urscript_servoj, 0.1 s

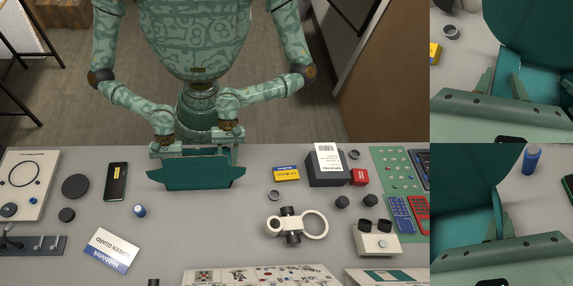R joints 33 24 -60 97 23 -82 85, 516 -114 809, 66 0 -75, 2 -100 1, 8. L joints 44 28 -72 108 37 -96 103, 489 99 853, 63 -1 -78, 2 -100 2, 39. Torso joints 361. Base. Camera 923 43 1683, -52 1 -85, 3 100 0
servoj([0.5829, 0.4193, -1.0482, 1.6906, 0.4076, -1.4325, 1.4857]) # right
rq_move(236) # right
servoj([0.7709, 0.4953, -1.2549, 1.8769, 0.6476, -1.6688, 1.7981]) # left
rq_move(164) # left
set_torso([0.361])
set_base([0.000, 0.000, 0.0000])

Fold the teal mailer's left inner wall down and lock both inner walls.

servoj([0.5828, 0.4121, -1.0546, 1.6825, 0.3870, -1.4412, 1.4891]) # right
rq_move(244) # right
servoj([0.7565, 0.4893, -1.2895, 1.8253, 0.5319, -1.5759, 1.7922]) # left
rq_move(178) # left
set_base([0.000, 0.000, -0.0002])
